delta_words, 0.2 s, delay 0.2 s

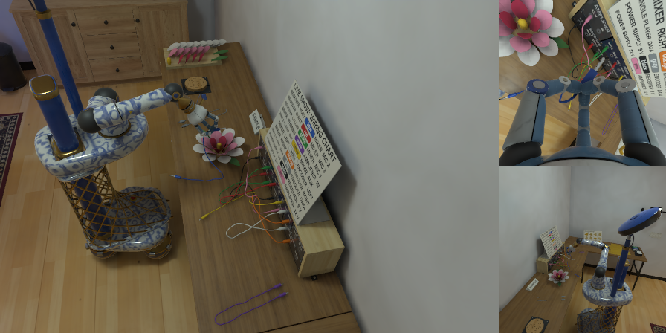R -103 1108 1217, 58 81 6, 49 -29 -82, 0, tips 0 -9 133, 6 2 130, -5 6 134. Base. Camera 1430, 4 74 67, 100 -5 0

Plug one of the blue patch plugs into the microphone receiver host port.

R right 49 down 91 away 8 tipright 3 close 1t500510492i490496493m515488486 B500500500
